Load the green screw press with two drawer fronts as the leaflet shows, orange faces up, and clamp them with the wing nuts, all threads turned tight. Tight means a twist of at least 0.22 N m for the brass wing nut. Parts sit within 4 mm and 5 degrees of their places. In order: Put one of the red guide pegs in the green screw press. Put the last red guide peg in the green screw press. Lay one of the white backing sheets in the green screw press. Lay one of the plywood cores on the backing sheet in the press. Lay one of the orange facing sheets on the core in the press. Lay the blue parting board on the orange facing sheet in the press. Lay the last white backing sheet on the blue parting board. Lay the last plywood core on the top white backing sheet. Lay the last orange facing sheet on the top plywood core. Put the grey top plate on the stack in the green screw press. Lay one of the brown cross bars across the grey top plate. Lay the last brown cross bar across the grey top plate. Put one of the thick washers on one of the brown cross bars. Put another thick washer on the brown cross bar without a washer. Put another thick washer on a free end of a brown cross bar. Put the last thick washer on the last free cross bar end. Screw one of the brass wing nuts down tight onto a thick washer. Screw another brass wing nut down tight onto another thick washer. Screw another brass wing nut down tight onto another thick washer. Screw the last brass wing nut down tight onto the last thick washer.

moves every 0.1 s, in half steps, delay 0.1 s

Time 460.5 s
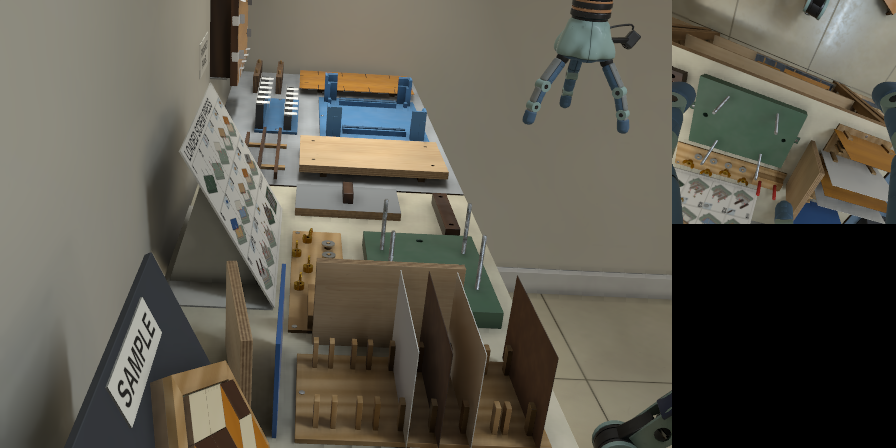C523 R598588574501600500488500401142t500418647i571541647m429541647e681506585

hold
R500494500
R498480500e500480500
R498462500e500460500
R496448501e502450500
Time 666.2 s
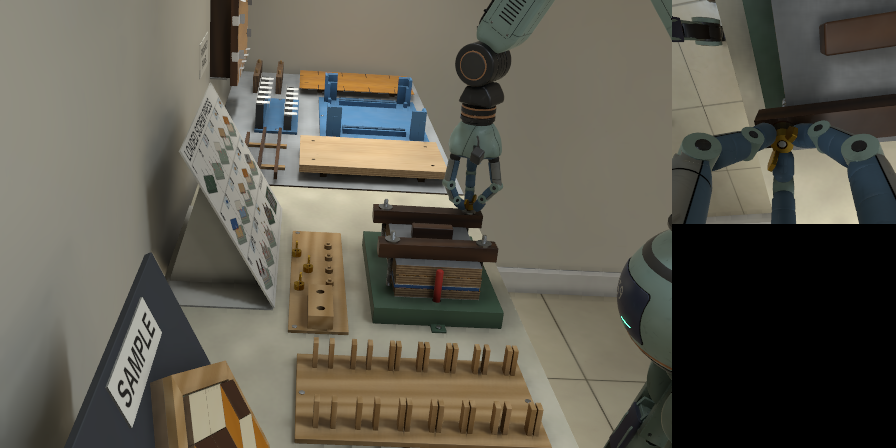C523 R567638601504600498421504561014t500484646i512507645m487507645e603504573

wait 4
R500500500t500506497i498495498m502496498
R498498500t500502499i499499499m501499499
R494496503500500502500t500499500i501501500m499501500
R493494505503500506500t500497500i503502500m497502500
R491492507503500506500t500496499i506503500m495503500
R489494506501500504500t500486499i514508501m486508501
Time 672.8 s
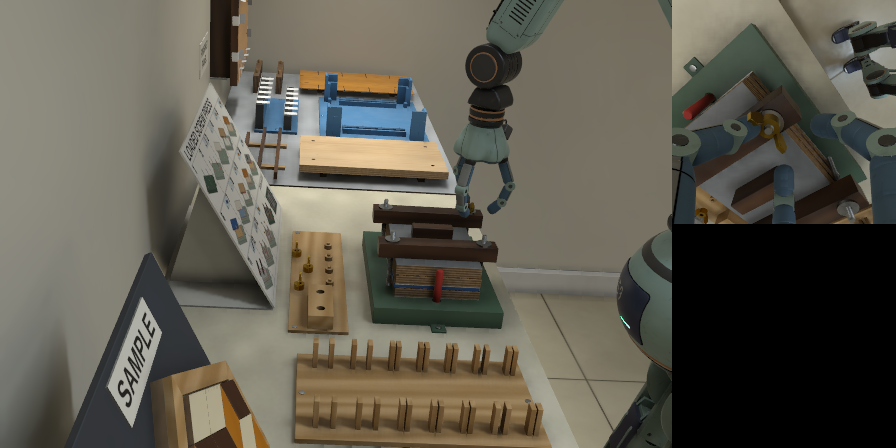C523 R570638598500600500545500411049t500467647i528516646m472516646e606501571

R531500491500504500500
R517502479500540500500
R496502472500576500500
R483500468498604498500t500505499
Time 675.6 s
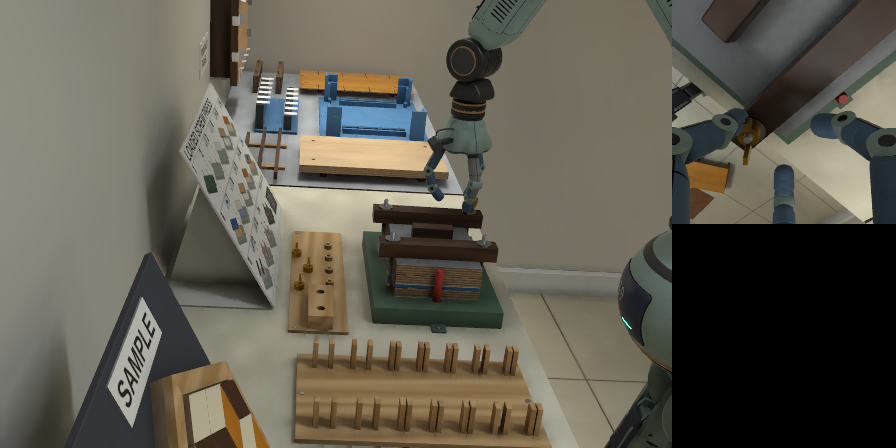C523 R563638607501600499472502596054t500460648i528516646m472516646e602506576

R489500520t500534488
R491500518t500518494i497498500m504498500
R498498502t500507498
R508492487t500504498i497498500
R508470485502500500500t500502499i497498500m504498500
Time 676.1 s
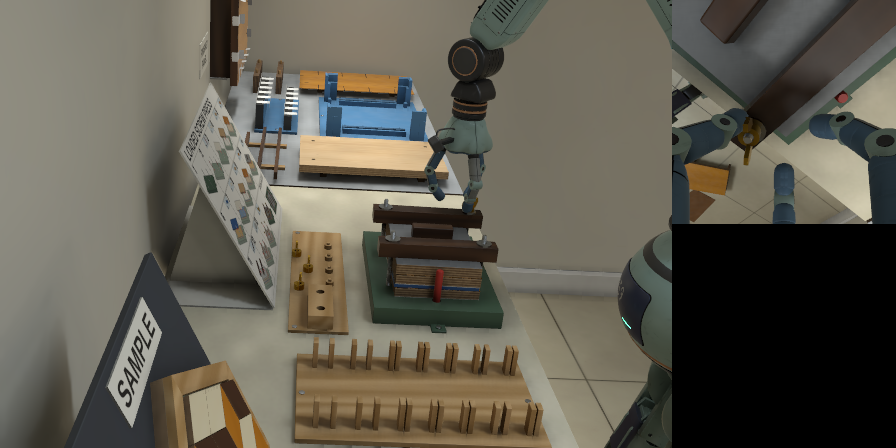C523 R564638606500600500473500596047t500463647i525515646m475515646e603504574

R496452488500494498500i497498500m503498500
R457462495495472495500t500504500i496498499m504497499
R415484501491450491500t500516496i483490492m516490492
R389496501491442495500t500509500i499499500m501500500
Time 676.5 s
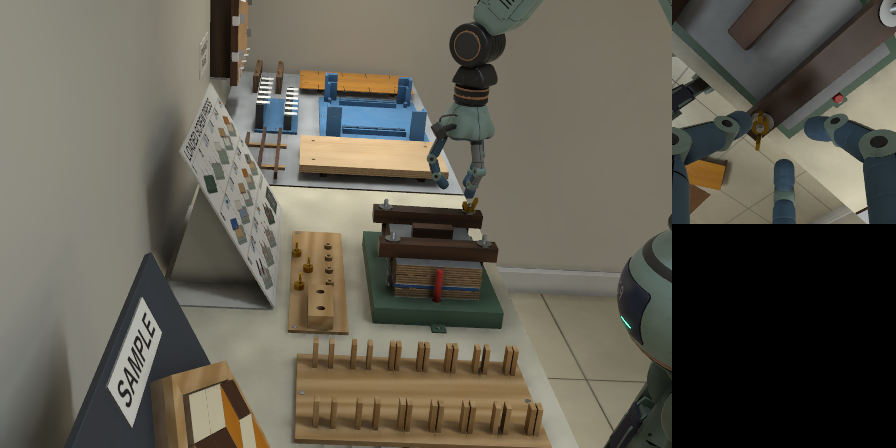C523 R558630604503600498459503591040t500465646i522513646m479512646e601505572

R378498498494442501500t500506498i492495497m509495497
R376500497496444503500t500515494i482490490m518490490
R378504496499446504500t500500501i501501501m499501501
R384520495499446506500t500509498i493496497m506496497
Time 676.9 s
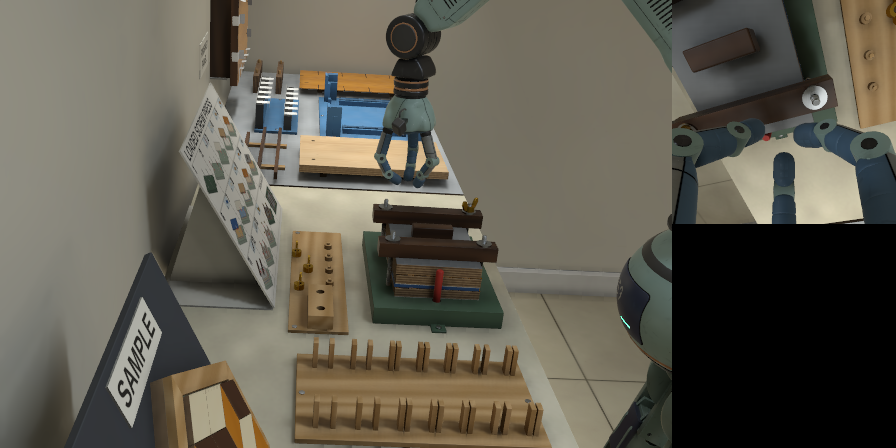C523 R529630604505600495421507561006t500482642i507503639m494503639e587517574

R388540495499446506500t500493505i515509507m485509507
R396560496501446504500m488507505
R406572494501448504500
R412578493503450506500t500497501
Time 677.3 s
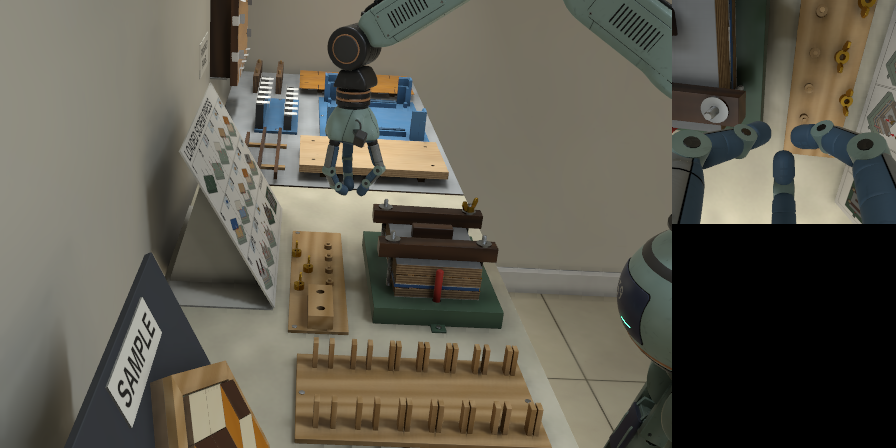C523 R506642603505600496403506525030t500476646i520511646m480511646e573537575

R418574492503452508500
R436560494503462508500
R457544496503474508500
R478522499503486506500
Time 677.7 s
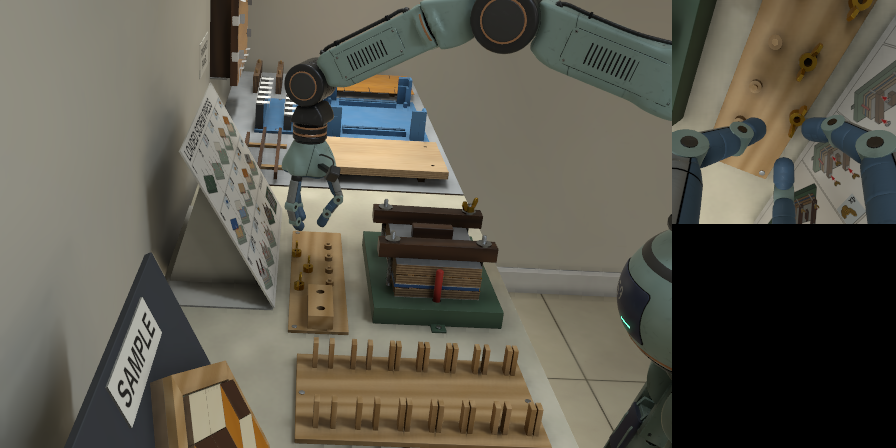C523 R493654601502600499400502498034t500475647i522512646m479512647e565556574

hold
hold
hold
R500524502
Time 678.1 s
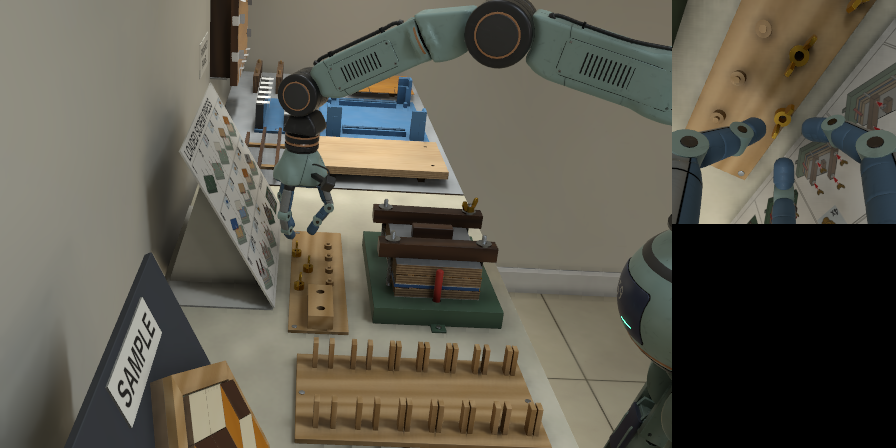C523 R491656601500600500400500494034t500475647i522512646m479512647e565557574

R498546502
R498554502
R500544502
R502528500
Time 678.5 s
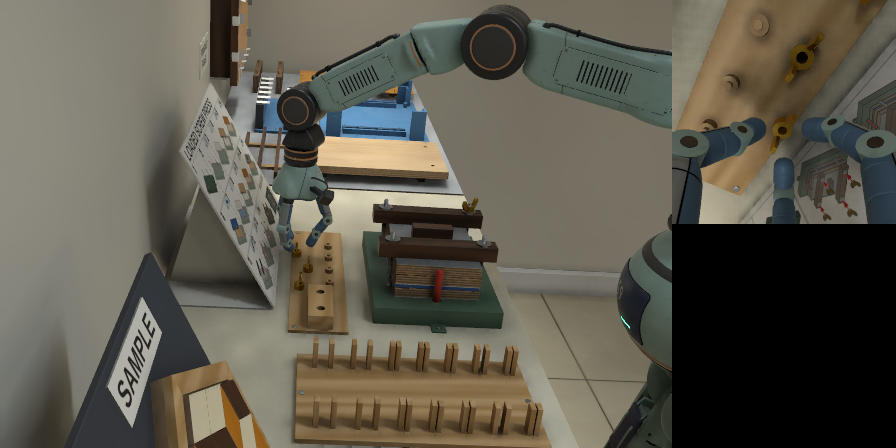C523 R491666602501600500400501494034t500475647i522512646m479512647e563564575

R500508500
hold
hold
R500502500t500506500i496498500m505497500
R500504500t500512500i490495500m510494500
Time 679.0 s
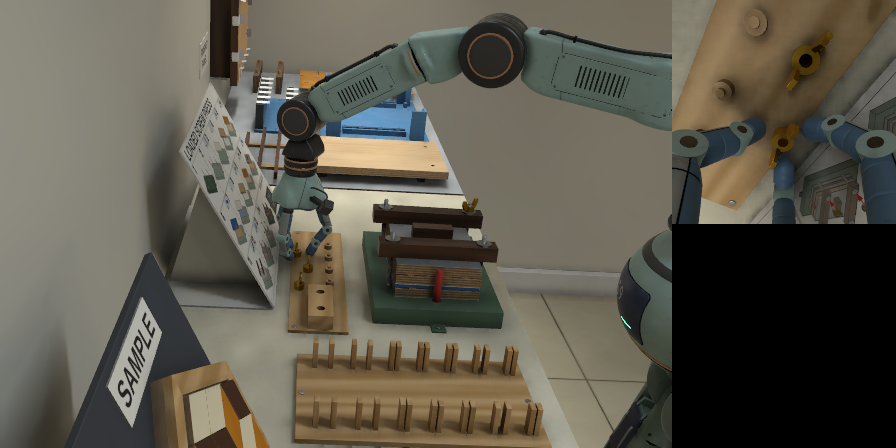C523 R491667602500600500400500494034t500475647i522512646m479512647e563565575

Rt500512500i490494500m510494500
R500506500t500501500i500500499m502498499
Rt500499498i499499498m504496496
Rt500502497i495497496m507494494
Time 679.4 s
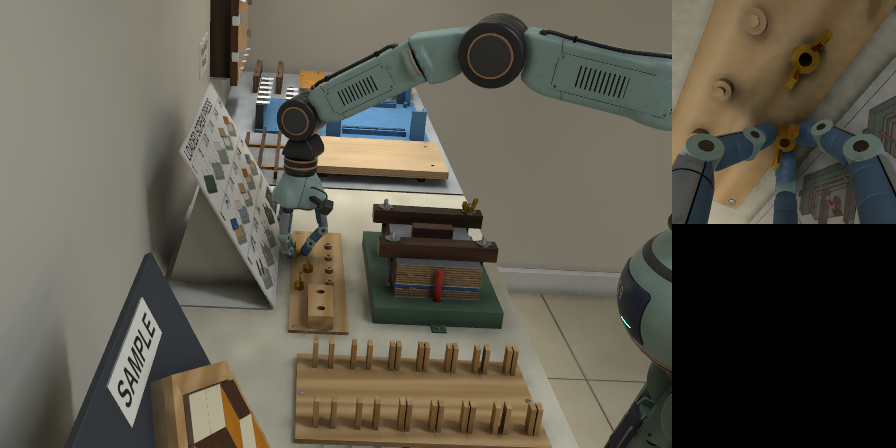C523 R491667602500600500400500494019t500484646i515509646m484511648e563565575

Rt500503497i493496496m509493494
hold
R502500500
R502492500
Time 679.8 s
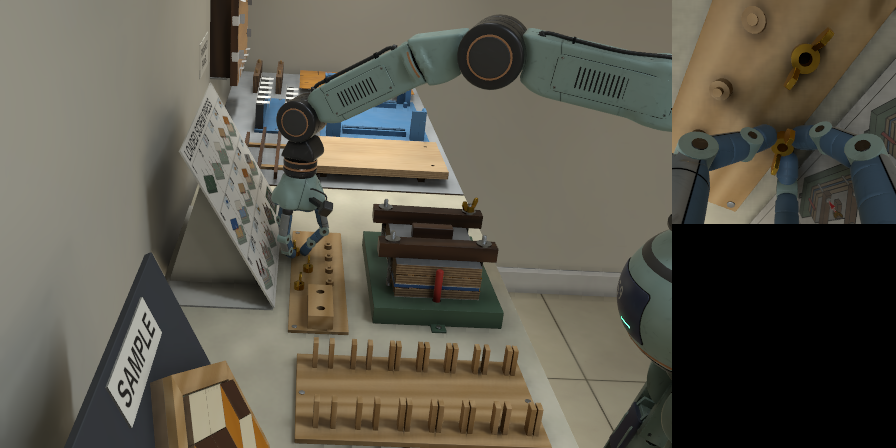C523 R490667602500600500400500494014t500485644i512507643m487511645e563565575

R502470500
R506446497500502500500t500504499i496498498
R519434481500508502500m505496498
R535432462500512500500
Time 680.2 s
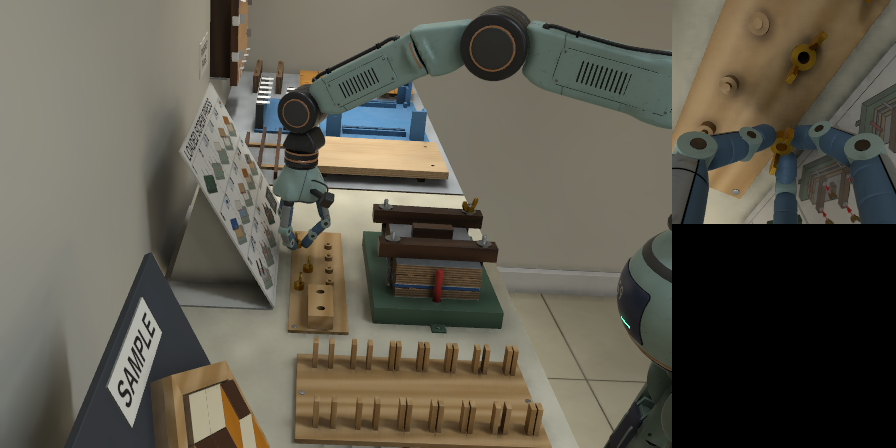C523 R492660601500600500400500495014t500484644i512506643m488509644e565555573

R549436448500514498500t500505498
R561438438499514496500t500505498i496497498m506495497
R569438433499512496500
R576436428497512496500t500505498
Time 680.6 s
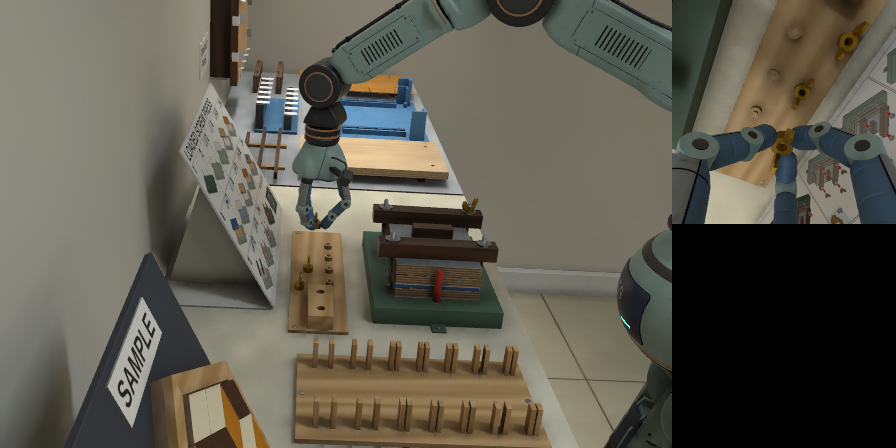C523 R503646589501600500400500505013t500485644i511506643m488509645e573532566

R582436425498512498500
R584436425500512498500
R586438426500512498500
R581448433498512498500
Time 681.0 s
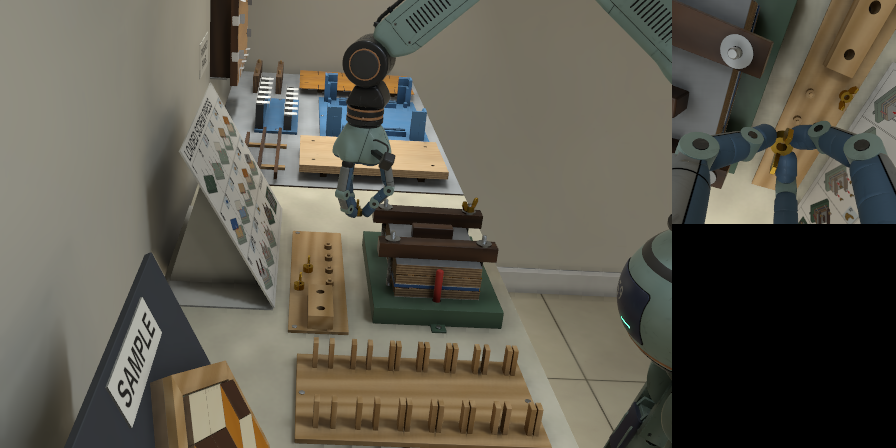C523 R521632573501600500401501514013t500485645i512506643m488509645e587511557

R554480455498510500500
R523510480500506500500
R505516493500502500500
hold
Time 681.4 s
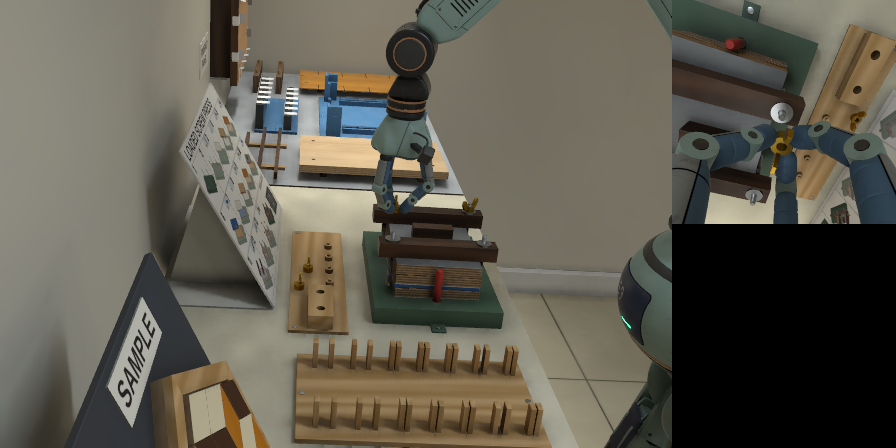C523 R531629565500600500402500520013t500485645i512506643m488509645e592506554

hold
hold
hold
R500514500505500495500
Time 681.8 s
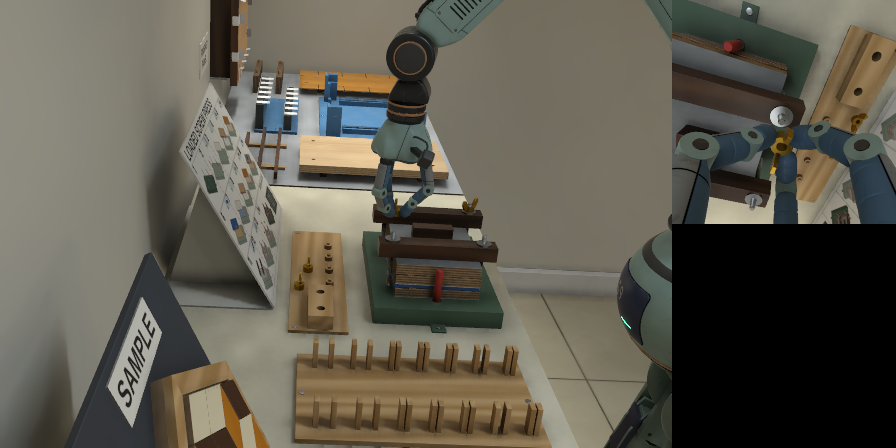C523 R531629565500600500402500520013t500485645i512506643m488509645e592506554

R500528498511500490500
R498532498512500488500
R498526498511500490500
R500516500
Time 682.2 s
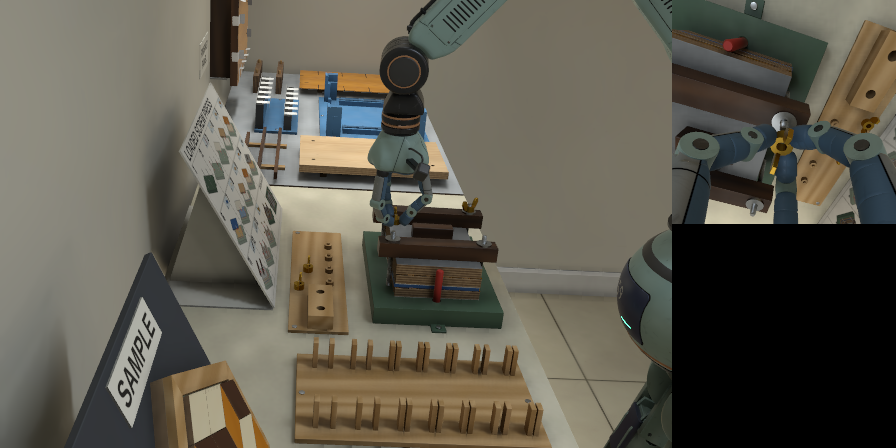C523 R531635565507599508402506520013t500485645i512506643m488509645e587511552

R500506500502500498500
hold
hold
R500500500t500506497i497498499m506496497
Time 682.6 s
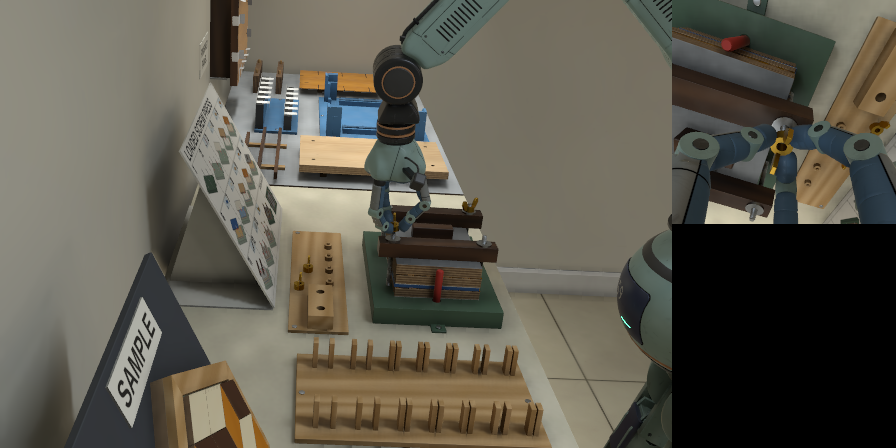C523 R531636565508599509402507520013t500485645i512506643m488509645e586512552

R500504500
R500508500
R500510500
R500510500
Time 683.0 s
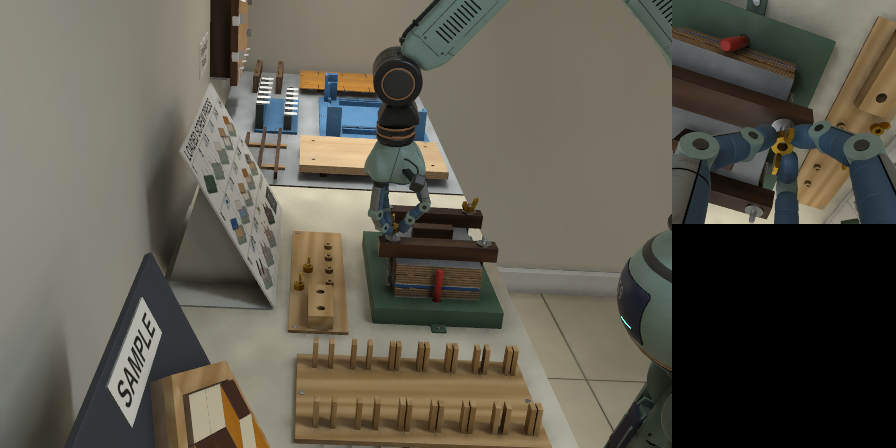C523 R531637565508599509402507520013t500485644i512506644m488510645e585512552

R500510500
R500510500i495497498
R500508500
R500508500
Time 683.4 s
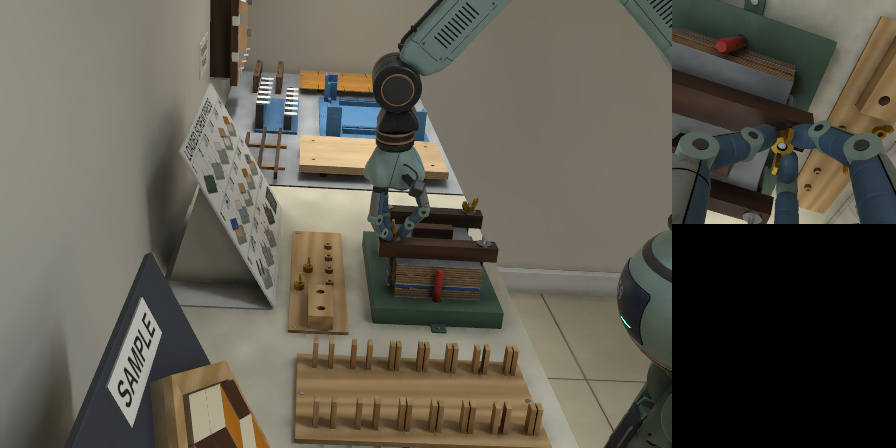C523 R531639565508599509402506520013t500485644i512506644m488510645e584513552

R500500500
hold
hold
hold
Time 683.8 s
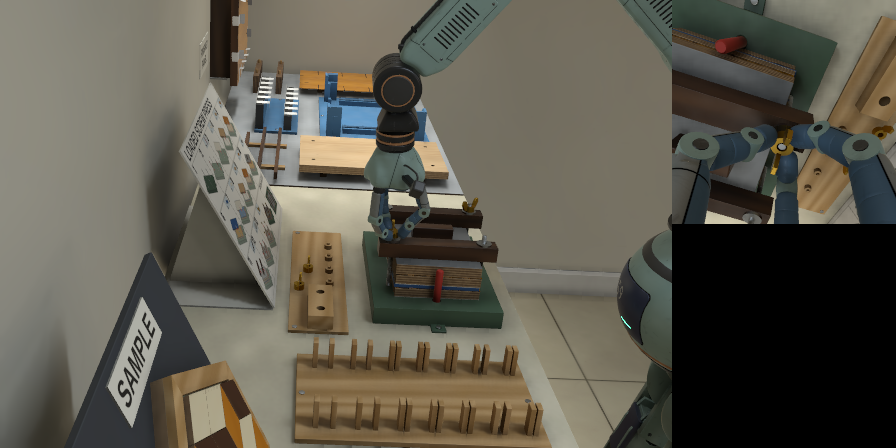C523 R531639565508599508402506520013t500485644i512506644m488510645e584513552

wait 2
R498500502498500502500i496499498m505496498
R496498503t500502499i498499499m502498499
R494496503495500507500t500499500i501500500m499500500
R491492505491500509500t500498500i502501500m497501500
R489490506489500510500t500497500i504503500m496503500
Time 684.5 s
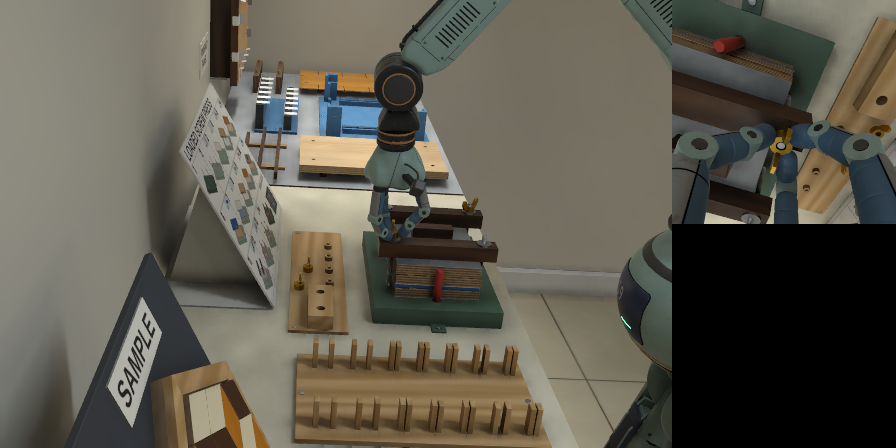C523 R530639565505600506402504520015t500482645i513506644m488510645e586512553

R486492504491500509500t500488500i513508501m487507501
R483496493t500486500i513509502m487506501
R477498479498500502500t500487499i511508502m489504501
R470500478t500494501i506505502m493502501
